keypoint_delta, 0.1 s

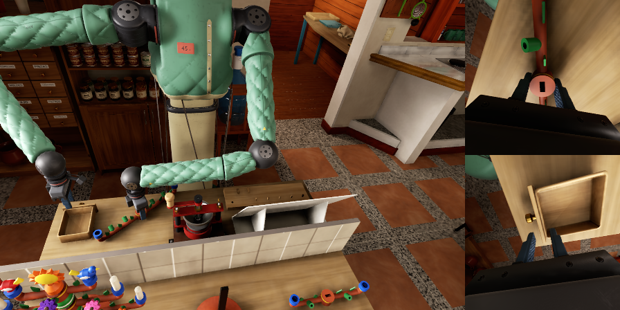R -577 891 689, 0 100 0, 24 0 -97, 30. L -307 953 703, 0 100 0, 54 0 -84, 44. Base. Camera 975, 6 65 76, 100 -9 0

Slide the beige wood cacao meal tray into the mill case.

R500500500 L493501499500499506500499493 B500500500
